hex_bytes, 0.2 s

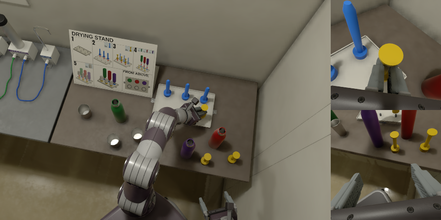R 217 1204 99, -17 67 72, 97 0 23, 94. L 202 1292 508, 69 62 38, 48 1 -88, 13. Base. Camera 2193, 2 93 37, 100 -2 0

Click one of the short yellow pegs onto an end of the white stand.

80080080080080080000077B7FC85C800800800FFF800800800
